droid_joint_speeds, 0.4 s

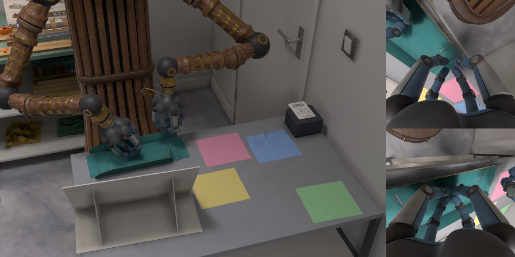R joints 71 37 -110 123 51 -81 11, 461 -19 24, 1 48 -88, 72 61 34, 11, tips 0 -15 178, 16 0 179, 0 16 179, -16 1 179. L joints 57 60 -110 134 54 -97 87, 430 139 78, 1 0 -100, -99 -13 -1, 20, tips 0 20 179, 20 0 179, 0 -19 179, -19 0 179. Torso joints 349. Base. Camera 1927 -187 1296, -75 21 -62, 28 96 -1

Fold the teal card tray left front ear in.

[0.00, 0.00, 0.00, -0.01, 0.00, 0.00, 0.00, 0.84, 0.000, 0.000, 0.000, 0.000, 0.000, 0.000, 0.000, 0.000, 0.000, 0.000, 0.000, 0.000, 0.08, 0.03, -0.50, 0.20, -0.31, 0.15, -0.23, 0.90, 0.000, 0.000, 0.000, 0.000, 0.000, 0.000, 0.000, 0.000, 0.000, 0.000, 0.000, 0.000, 0.002, 0.000, 0.000, 0.000]
